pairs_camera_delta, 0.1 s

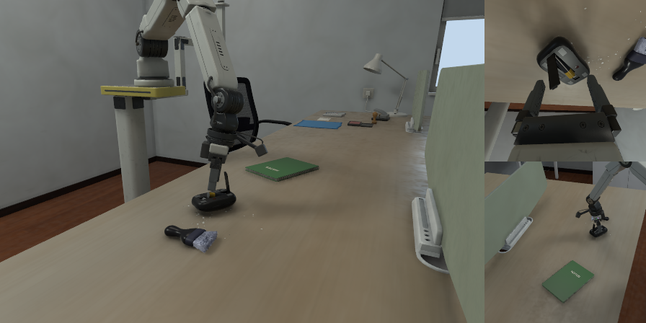R -67 46 747, -18 96 21, -3 21 -98, 68. Camera 1071, 1 -96 -28

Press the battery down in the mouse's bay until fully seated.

position x=+4 y=-1 z=+4 rotation rx=-2.1 ry=+19.3 rz=+5.1
